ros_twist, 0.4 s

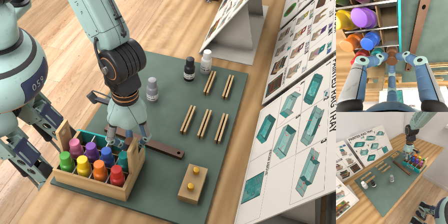R 441 -211 98, 1 0 -100, 62 79 0, 21, tips 0 -19 146, 16 9 145, -16 9 146. Base. Camera 676 -772 821, -17 68 -72, 97 26 2

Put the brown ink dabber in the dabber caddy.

twist: {linear: {x: 0.000, y: 0.000, z: -0.005}, angular: {x: 0.00, y: 0.00, z: 0.00}}
gripper: {position: 0.027}
thumb: {thumb_x: 0.000, thumb_y: -0.023, thumb_z: 0.006}
index: {index_x: 0.027, index_y: 0.015, index_z: 0.008}
middle: {middle_x: -0.024, middle_y: 0.016, middle_z: 0.008}
cmd_vel: {linear: {x: 0.000, y: 0.000}, angular: {z: 0.000}}
